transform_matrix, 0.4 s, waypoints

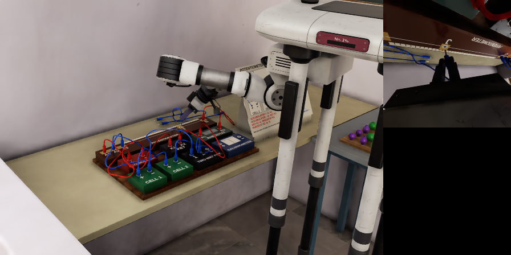R 704 -85 898, 58 25 -78, -41 91 -1, 11. Base. Camera -393 1315 1676, 54 -72 -42, -79 -61 3
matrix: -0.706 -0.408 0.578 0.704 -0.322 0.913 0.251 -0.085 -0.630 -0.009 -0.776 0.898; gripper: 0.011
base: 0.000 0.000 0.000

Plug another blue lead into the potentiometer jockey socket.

matrix: -0.701 -0.408 0.585 0.707 -0.313 0.913 0.263 -0.085 -0.641 0.001 -0.767 0.894; gripper: 0.000
